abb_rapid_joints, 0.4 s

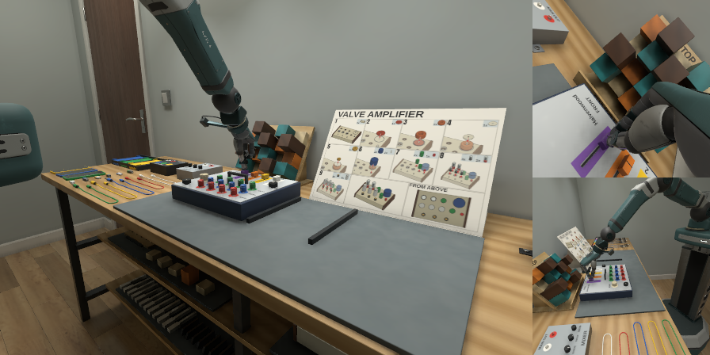R joints 11 59 76 7 0, 751 -125 93, 1 0 -100, 98 -20 1, 0, tips 15 41 125, 17 52 126, 7 43 74. Torso joints 700. Base. Camera -104 -406 266, 94 23 -23, 24 -97 -1
MoveAbsJ [11.5,59.0,76.5,6.7,0.3], vmax, fine, tool0;
g_MoveTo 0.0;
Set_thumb [15.2,40.8,125.2];
Set_index [16.7,52.2,125.8];
Set_middle [6.5,43.2,73.9];
Set_torso [699.6];
Set_base [0.0,0.0,0.0];

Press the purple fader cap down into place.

MoveAbsJ [11.4,60.4,75.7,6.0,0.2], vmax, fine, tool0;
Set_thumb [15.9,49.0,123.0];
Set_index [17.6,46.0,124.5];
Set_middle [6.5,43.2,70.8];
